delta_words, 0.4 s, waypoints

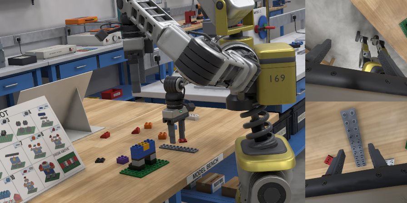R 46 582 1843, 0 100 0, -58 -1 -81, 54. L -56 248 1278, 0 100 0, 9 0 100, 110. Base. Camera 628, -2 23 97, 100 8 0

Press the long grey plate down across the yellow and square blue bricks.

R right 1 down 9 near 1 tipaway 0 close 8 B500500500
